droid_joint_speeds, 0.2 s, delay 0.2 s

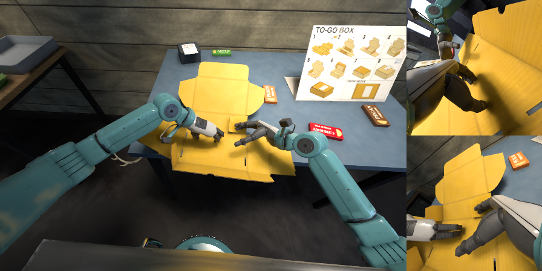R joints 20 29 -22 105 58 -51 61, 503 -95 859, -3 91 -41, 93 -12 -34, 96, tips 16 -12 123, 22 105 125, 4 106 125. L joints 53 23 -58 89 67 -60 -52, 506 16 818, 28 -6 -96, 9 100 -4, 57, tips 14 -9 124, 21 -81 126, 4 -82 125. Torso joints 280. Base. Head 4 54. Camera 149 5 1325, 59 4 -81, 7 -100 0

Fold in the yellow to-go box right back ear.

[0.02, 0.23, 0.16, 0.14, 0.29, -0.13, -0.04, 0.00, 0.000, 0.000, 0.000, 0.000, 0.000, 0.000, 0.000, 0.000, 0.000, 0.00, 0.00, 0.00, 0.00, 0.00, 0.00, 0.00, 0.43, -0.004, 0.006, 0.002, 0.000, 0.000, 0.000, 0.000, 0.000, 0.000, 0.000, 0.000, 0.000, 0.00, 0.00, 0.00]
